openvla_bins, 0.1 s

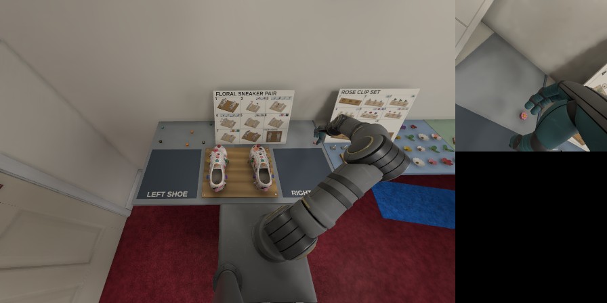R 481 -67 816, 0 65 76, 28 -73 63, 42, tips 13 12 104, 19 67 106, 5 67 105. Base. Head 0 56. Camera 1536, 0 -56 -83

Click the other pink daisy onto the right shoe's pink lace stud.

135 128 137 132 127 127 133 128 128 128 128 128 128 128 128 128 128 128 128 128 128
